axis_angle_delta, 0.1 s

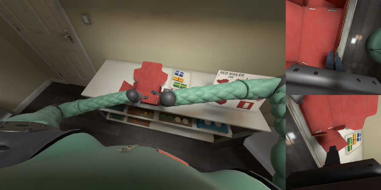R 558 -56 176, 62 -2 -78, 78 -1 62, 0. L 555 128 33, 33 -21 -92, -94 1 -34, 3. Base. Head 12 54. Camera 133 17 760, 57 12 -82, 21 -98 0

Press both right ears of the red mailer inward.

right position: 0.0 0.0 0.0
left position: -0.1 -0.1 0.0; rotation: -0.88 0.45 -0.14 0.2; gripper: 0.0
base: 0.0 0.0 0.0
head: 0.1 -0.1
